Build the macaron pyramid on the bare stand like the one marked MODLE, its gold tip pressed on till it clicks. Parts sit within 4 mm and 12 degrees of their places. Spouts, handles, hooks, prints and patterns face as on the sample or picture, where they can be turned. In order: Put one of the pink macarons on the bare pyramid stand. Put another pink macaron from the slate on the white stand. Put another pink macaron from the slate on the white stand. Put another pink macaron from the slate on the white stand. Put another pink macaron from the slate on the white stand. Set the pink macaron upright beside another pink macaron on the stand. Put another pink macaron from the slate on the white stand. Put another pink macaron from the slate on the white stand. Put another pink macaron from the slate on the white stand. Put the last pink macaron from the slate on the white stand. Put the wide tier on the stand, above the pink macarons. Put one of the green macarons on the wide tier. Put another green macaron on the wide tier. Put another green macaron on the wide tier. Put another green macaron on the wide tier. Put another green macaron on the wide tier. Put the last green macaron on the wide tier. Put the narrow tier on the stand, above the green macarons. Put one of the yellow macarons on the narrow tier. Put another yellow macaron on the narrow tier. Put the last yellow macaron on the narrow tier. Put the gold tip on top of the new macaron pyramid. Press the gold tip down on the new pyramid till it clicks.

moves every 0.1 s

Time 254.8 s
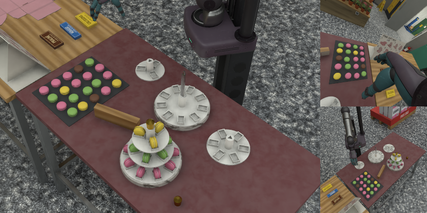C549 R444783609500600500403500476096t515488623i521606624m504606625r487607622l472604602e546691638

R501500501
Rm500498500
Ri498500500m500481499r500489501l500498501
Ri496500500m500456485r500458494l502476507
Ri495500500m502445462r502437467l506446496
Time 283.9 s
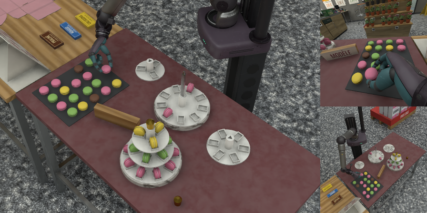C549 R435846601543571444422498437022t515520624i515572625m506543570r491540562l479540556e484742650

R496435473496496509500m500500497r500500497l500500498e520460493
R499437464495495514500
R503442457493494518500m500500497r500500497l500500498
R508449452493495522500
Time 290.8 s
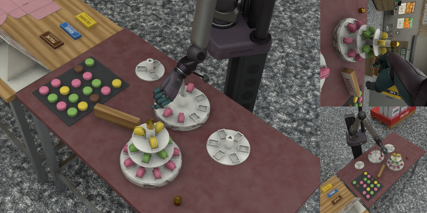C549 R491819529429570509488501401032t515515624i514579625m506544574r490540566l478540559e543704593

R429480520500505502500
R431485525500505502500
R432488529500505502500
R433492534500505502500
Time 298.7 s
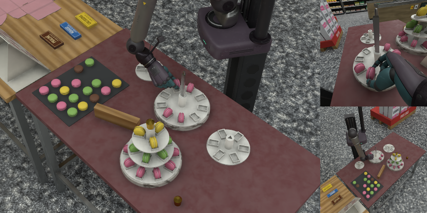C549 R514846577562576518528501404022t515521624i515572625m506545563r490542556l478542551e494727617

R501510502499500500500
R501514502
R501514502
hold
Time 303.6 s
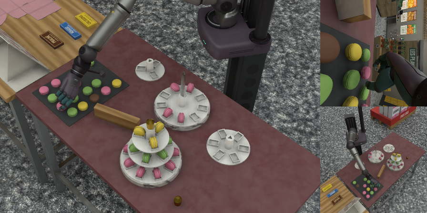C549 R394855554436577496507500400032t515515624i515579626m506544574r490540566l479539560e478758626

R501515501
hold
hold
hold
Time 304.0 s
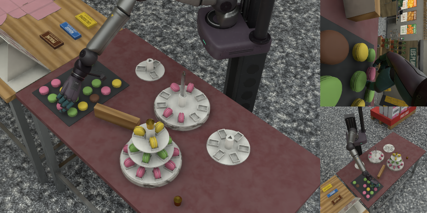C549 R394859554436576496507500400032t515515624i515579626m506544574r490540566l479539560e477762626

R501500501
hold
Rt500505500i500495500
R501499500
Rt500505500i500495500
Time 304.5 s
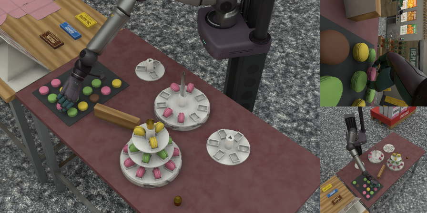C549 R394859554436576496507500400026t515519625i515575626m506544574r490540566l479539560e477762626

Rt500504500i500494500
R501499500t500504500i500494500
R501498500t500502499i500497499
R502496501t501507498i501493498m500500498r500500498l500500498
R503488504t500512497i501489497m500500497r500500497l501500497
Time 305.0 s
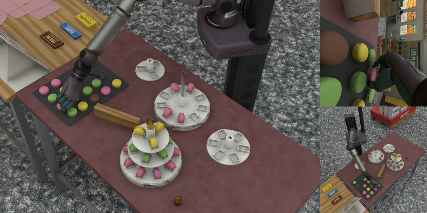C549 R394859554436576496507500400023t515520624i515572625m507544573r490540565l478539559e477762626

R505480507500501499500t500513498i501489498m500500497r500500497e504481504
R511474512500505494500i501489498m500500497r500500497l501501497e508468499
R519471515500510489500t501512498m500500497r500500497e514456490
R526474516499514485500m500500497r500500497l500500498e519450482
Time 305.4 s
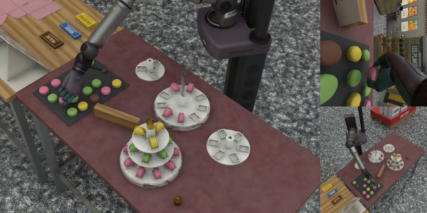C549 R398851558441581499500500400022t515521624i515572625m507544569r490540561l479540555e479753627

R532477516499516483500m500500497r500500497l500500498
R535482515498518482500
R537485514497519482500m500500497r500501497l500501498
R539488512496519482500
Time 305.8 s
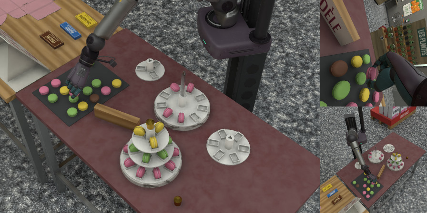C549 R409846562459591507481499402022t515521624i515572625m507544566r490541558l479540553e486738620

R541490511495518482500m500500497l500501498
R543491509494518482500m500501498r499501499
R544493508494518482500
R545494507493518483500e518478497
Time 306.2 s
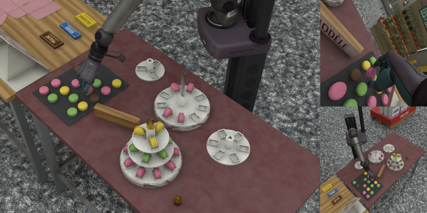C549 R424844565479597508462499408023t515521624i515572625m507545563r490542556l478541551e494728615

R545495506492518483500r500502499l500501499
R546495506491518484500
R546496505490518484500
R547497504489518485500
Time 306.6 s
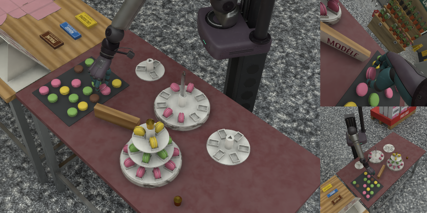C549 R439843567498600501444499417023t515521624i515572625m507545563r490543556l478542550e498722618

R547497503488518485500e504488529
R547498503488518486500e502491534
R548499502487518486500e503492528
R549500501486517487500
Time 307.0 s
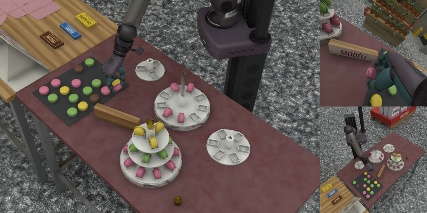C549 R454842567512598486428499430023t515521624i515572625m507545563r490543556l478542550e499718627

R549500499486517488500
R548501498485518489500
R546501498485519489500
R545501498484519490500
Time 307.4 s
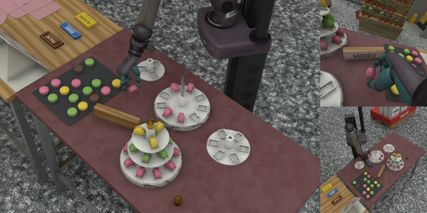C549 R470842566521592468416499445023t515521624i515572625m507545563r490543556l478542550e503715624

R544501497484519491500
R544502495483518492500
R543503494483518493500
R542504492483518494500
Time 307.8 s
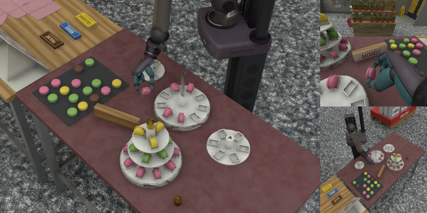C549 R484843563520582447407499463023t515521624i515572625m507545563r490543556l478542550e503716620

R541504491483518495500
R538505489482518496500
R535506488483517497500
R528508487486514498500
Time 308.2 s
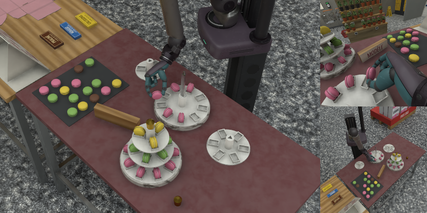C549 R495844559512570429402499482023t515521624i515572625m507545563r490543556l478542550e497725614

R520508488490510498500
R512506491494506499500
hold
hold
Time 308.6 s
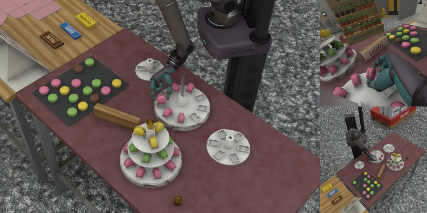C549 R499846556508565424401500489023t515521624i515572625m507545563r490543556l478542550e492733608

hold
hold
R501505500e498507494
R501511500499501500500e494514492
R501514500
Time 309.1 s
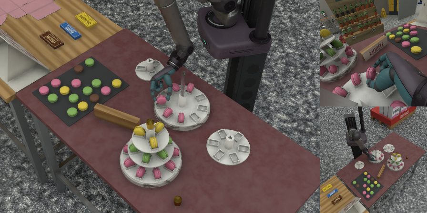C549 R499847556508565424401500489023t515521624i515572625m507545563r490543556l478542550e492735607

R501514500
R501509501
R501505501
hold
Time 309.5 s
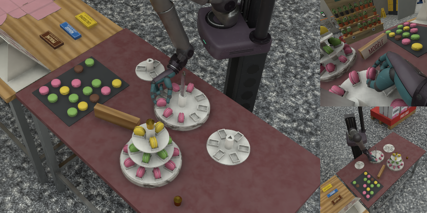C549 R499851555507564424400500490023t515521624i515572625m507545563r490543556l478542550e490740605

hold
hold
Rt501509499i501491499
R500498501t500503500i500497500
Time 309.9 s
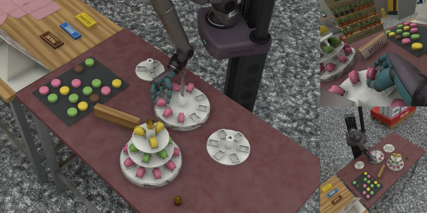C549 R499851555507564424400500490023t515521624i515572625m507545563r490543556l478542550e490740605

R500497501t500499500i500501500
R501495501t500497500i500503500
R501488501500499500500t500495500i500505500
R502479502499498500500
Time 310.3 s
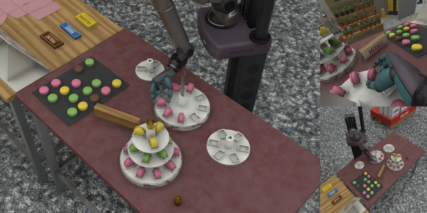C549 R499849555508564424401500490029t515517624i515577626m507545563r490543556l478542550e490739606

R502470504499492500500m500499504r500499502l500499501
R503465507498485500500m500500506r500498506l501498505
R504468510498479501500i500501500m500500506r500499504l500498504
R505474512498476502500m500500506r500497504l501499506
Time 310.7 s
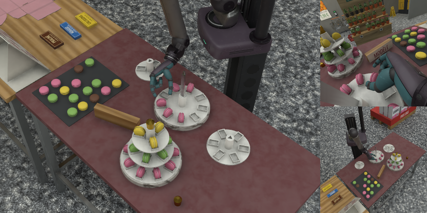C549 R500839557520563425403499474032t515515624i515578626m507544569r490542560l478540555e495727614

R506481513499475504500m500499505r500498504
R507486513499474505500l501500504
R508490514500474506500l500500502
R508492514500474507500r500500502e507489516
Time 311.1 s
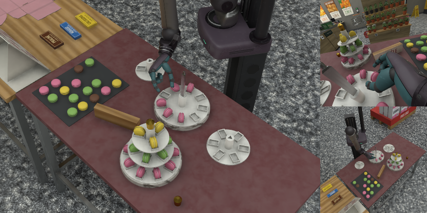C549 R503835561536563432415494448031t515515624i515579626m507543574r490540564l479539559e498720624

R508493515501474508500
R509494514502474508500m500500501r500501501
R509496514502475509500r500501501
R509497513502475510500
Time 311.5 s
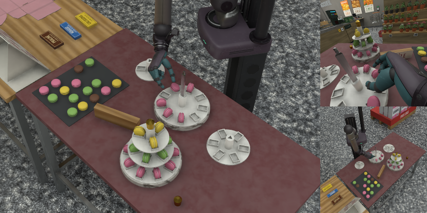C549 R505833565547568443430488429031t515515624i515579626m507543574r490540566l478539559e500717627

R509498512503476510500
R510498512503476511500
R510499511504476512500
R510500512504476513500
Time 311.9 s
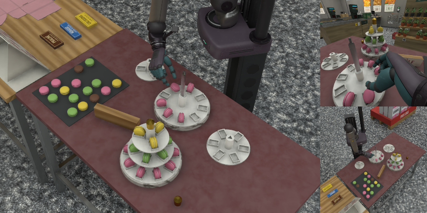C549 R508833570551576460457483412031t515515624i515579626m507543574r490540566l478539559e503715626

R509502511504477513500
R509502511505477513500
R509504510505478514500
R509505509506478514500
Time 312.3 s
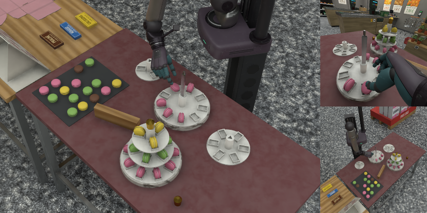C549 R511835574547585477483483403031t515515624i515579626m507543574r490540566l478539559e506712624

R509508508506479514500
R509511508506480514500
R507516506504484511500
R505519505503489508500
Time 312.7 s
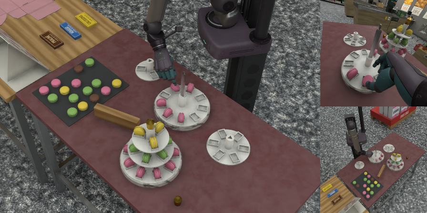C549 R513839577537592490505488401031t515515624i515579626m507543574r490540566l478539559e509711621

R503516503
R502509502501497502500
R501503501
hold
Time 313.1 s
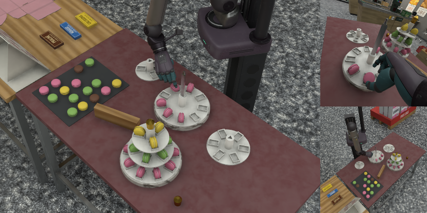C549 R513842577535593493509489401031t515515624i515579626m507543574r490540566l478539559e507713619

hold
R501508501
R501517502499500501500
R501523502
R500522502
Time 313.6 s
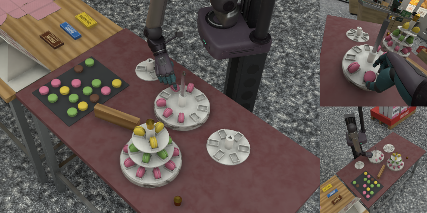C549 R513846577535593492509488401031t515515624i515579626m507543574r490540566l478539559e503717619

R501516502
hold
R501503501
hold
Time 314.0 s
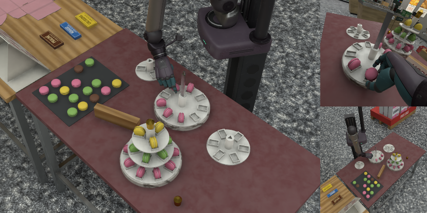C549 R513850577535593492509488401031t515515624i515579626m507543574r490540566l478539559e500720618

hold
R501499500t500505500i500495500
hold
R501499499t500505500i500494500
Rt500504500i500494500
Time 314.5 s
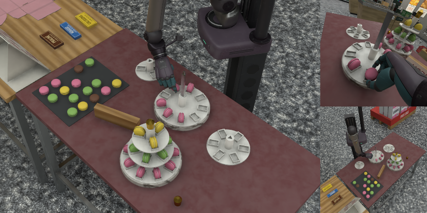C549 R513850577535593492509488401025t515519624i515574626m507543574r490540566l478539559e500720618

R500499500t500499500i500494500
R500496501t501504499i501496499m500500499
R501487502t501510498i501492498m500500497r500500498l501500498
R502475503t501515497i502490497r500500497
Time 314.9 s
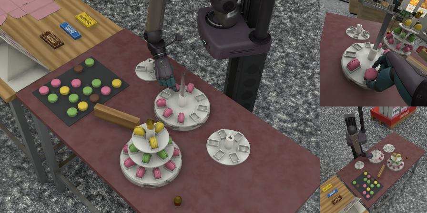C549 R513849577535593492509488401024t515519624i515572625m507543573r490540566l479539559e501719618

R503458502500499501500i501489498m500500497r500500497l501500497
R504444501500496502500i501488498m500500497r500500497
R506436499500491505500m500500497r500500497l500500498
R509435498500485508500m500500497r500500497l500500498
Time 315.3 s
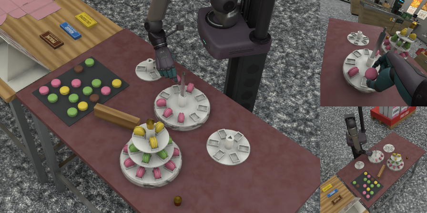C549 R514834577533594493513488402022t515520624i515572625m507544569r490540562l479540556e515707620

R511443497499481510500
R512453497499478511500m500500497r500500497l500501498
R513463497498477512500
R514470497497477512500m500500497r500501498l500501498
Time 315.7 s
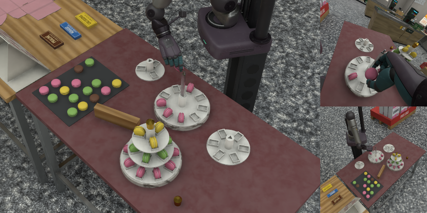C549 R516819576523597498533490406022t515520624i515572625m507544566r490540559l479540553e533697623

R515476497496477512500
R514480497495477511500
R515484497494476511500m500501498r499501499l500501499
R514487496494476511500
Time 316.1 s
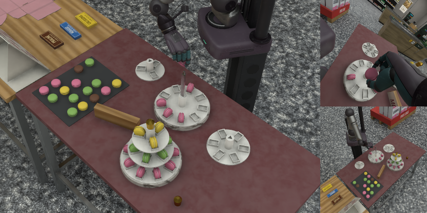C549 R521811575510599497560492420023t515520624i515572625m507544564r490541557l478541552e542694626

R515490497493477510500
R515492497492477510500t500512498r500501499
R515494497491477509500
R514496498491477508500
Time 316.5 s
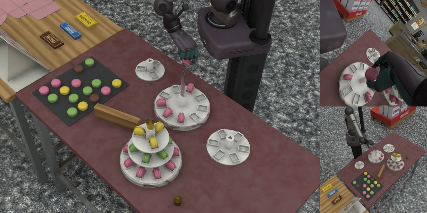C549 R525808573500599489579493439023t515520624i515572625m507545562r490542556l478542551e547693628

R514498498491476507500
R514500498490477507500
R514502498489477507500
R514503498489477506500
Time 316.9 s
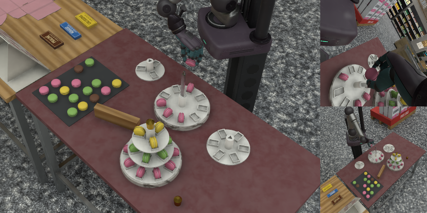C549 R529808572497598478592495462023t515520624i515572625m507545562r490542556l478542551e548692628

R513505498489476505500
R513507498488476504500
R512510498488477503500
R512512498488477503500
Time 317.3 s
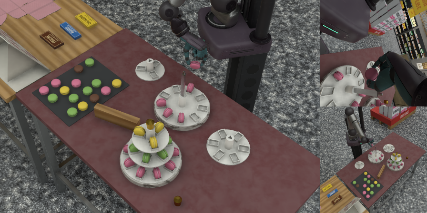C549 R533810571500594465599496488023t515520624i515572625m507545562r490542556l478542551e545693626

R511515498488477502500
R511518498487477502500
R510523498487477500500
R509528499487477500500
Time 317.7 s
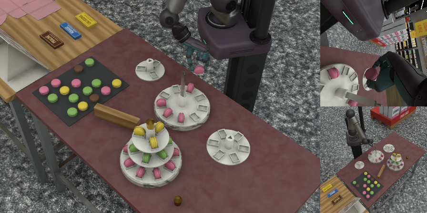C549 R537815569508588454599498514023t515520624i515572625m507545562r490542556l478542551e537696622

R508537499488477499500e448524480
R507546499488478498500
R506555499491482498500
R504560500493487499500
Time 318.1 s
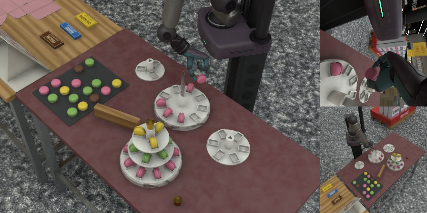C549 R540829568523581446593499537023t515520624i515572625m507545562r490542556l478542551e519705615

R504555501496492500500
R503545502
R502529502
hold
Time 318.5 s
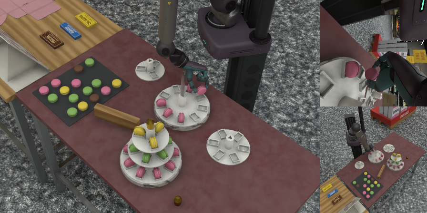C549 R541844568527579445590500544023t515520624i515572625m507545562r490542556l478542551e506717607

hold
hold
hold
hold
R500505501499500499500
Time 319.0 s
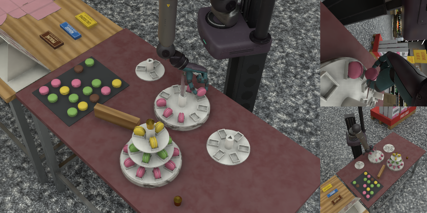C549 R541846568527579445590500544023t515520624i515572625m507545562r490542556l478542551e505719606

R500510502498499499500
R500514502
R500514501
R500510501
